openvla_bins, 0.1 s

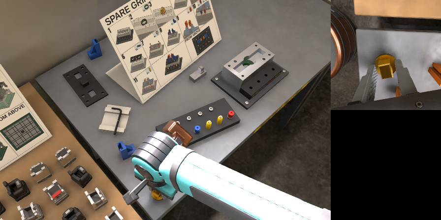R -18 219 808, 0 54 84, -84 -45 29, 31. Camera 823, 0 -54 -84

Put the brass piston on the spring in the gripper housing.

128 128 128 128 128 128 0
